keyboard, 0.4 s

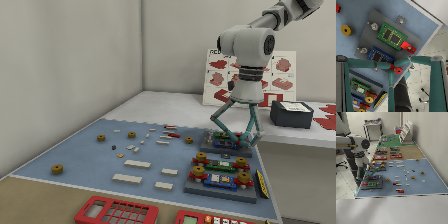R 207 292 581, -4 100 0, 97 4 -23, 13, tips 0 -10 164, 13 6 167, -13 6 167. Base. Camera 298, 0 30 95, 100 -2 0

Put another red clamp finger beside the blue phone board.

> x13 index 5 1 3 middle -4 1 3
